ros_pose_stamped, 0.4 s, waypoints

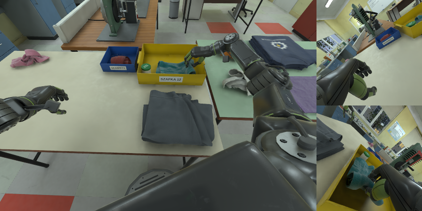R 584 -424 67, 24 25 -94, 47 81 34, 9, tips 14 37 123, 21 61 125, 4 61 125, -12 57 122, -27 58 110. L 493 209 124, 25 -5 -97, -95 17 -26, 40, tips 15 -19 124, 21 -74 126, 4 -74 125, -13 -75 122, -27 -76 109. Base. Head -22 54. Camera 90 -28 514, 54 -22 -81, -37 -93 0
right_pose: {position: {x: 0.5841, y: -0.4239, z: 0.0670}, orientation: {x: 0.263, y: 0.948, z: 0.155, w: 0.085}}
right_gripper: {position: 0.0093}
right_thumb: {thumb_x: 0.0145, thumb_y: 0.0369, thumb_z: 0.1229}
right_index: {index_x: 0.0208, index_y: 0.0610, index_z: 0.1252}
right_middle: {middle_x: 0.0042, middle_y: 0.0613, middle_z: 0.1248}
right_ring: {ring_x: -0.0123, ring_y: 0.0572, ring_z: 0.1218}
right_little: {little_x: -0.0275, little_y: 0.0579, little_z: 0.1095}
left_pose: {position: {x: 0.4935, y: 0.2091, z: 0.1240}, orientation: {x: -0.636, y: 0.760, z: -0.101, w: 0.083}}
left_gripper: {position: 0.0403}
left_thumb: {thumb_x: 0.0148, thumb_y: -0.0190, thumb_z: 0.1244}
left_index: {index_x: 0.0213, index_y: -0.0745, index_z: 0.1257}
left_middle: {middle_x: 0.0038, middle_y: -0.0742, middle_z: 0.1252}
left_ring: {ring_x: -0.0128, ring_y: -0.0747, ring_z: 0.1219}
left_little: {little_x: -0.0273, little_y: -0.0763, little_z: 0.1088}
base: {forward: 0.0000, left: 0.0000, turn_left: 0.000}
head: {pan: -0.383, tilt: 0.943}

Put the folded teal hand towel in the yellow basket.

right_pose: {position: {x: 0.5846, y: -0.4245, z: 0.0577}, orientation: {x: 0.264, y: 0.959, z: 0.080, w: 0.060}}
right_gripper: {position: 0.0000}
right_thumb: {thumb_x: 0.0172, thumb_y: 0.0529, thumb_z: 0.1168}
right_index: {index_x: 0.0200, index_y: 0.0519, index_z: 0.1218}
right_middle: {middle_x: 0.0041, middle_y: 0.0571, middle_z: 0.1231}
right_ring: {ring_x: -0.0126, ring_y: 0.0562, ring_z: 0.1216}
left_pose: {position: {x: 0.4934, y: 0.2093, z: 0.1240}, orientation: {x: -0.636, y: 0.760, z: -0.101, w: 0.083}}
left_gripper: {position: 0.0406}
left_thumb: {thumb_x: 0.0149, thumb_y: -0.0189, thumb_z: 0.1244}
left_index: {index_x: 0.0212, index_y: -0.0745, index_z: 0.1259}
left_middle: {middle_x: 0.0039, middle_y: -0.0747, middle_z: 0.1252}
left_ring: {ring_x: -0.0127, ring_y: -0.0746, ring_z: 0.1218}
left_little: {little_x: -0.0273, little_y: -0.0765, little_z: 0.1088}
base: {forward: 0.0000, left: 0.0001, turn_left: 0.000}
head: {pan: -0.380, tilt: 0.942}
